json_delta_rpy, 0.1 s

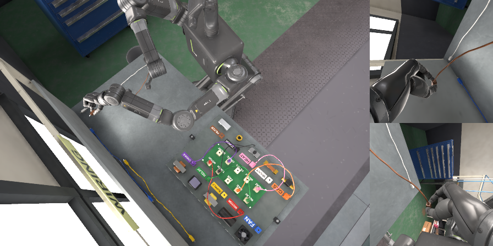R 297 -101 191, -59 -24 -77, 38 -93 0, 2, tips 16 35 124, 16 58 125, 7 45 63, -10 42 56, -22 41 51. L 703 -25 192, 63 14 -76, -22 98 0, 2, tips 15 -33 124, 16 -56 126, 7 -45 64, -10 -42 56, -22 -42 51. Base. Camera 539 564 1169, -17 -29 -94, -85 53 -1

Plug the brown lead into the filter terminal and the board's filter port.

{"right": {"position": {"x": 2.2, "y": 14.5, "z": 7.4}, "rotation": {"roll": 1.8, "pitch": -3.6, "yaw": 4.8}, "grip": 0.00, "index": {"index_x": 0.4, "index_y": -1.6, "index_z": -0.7}}, "left": {"position": {"x": -8.4, "y": 21.4, "z": 7.7}, "rotation": {"roll": -0.9, "pitch": 3.5, "yaw": 1.4}, "grip": 0.00, "thumb": {"thumb_x": 0.4, "thumb_y": -1.2, "thumb_z": -0.1}, "index": {"index_x": 0.4, "index_y": 2.2, "index_z": -0.1}}}
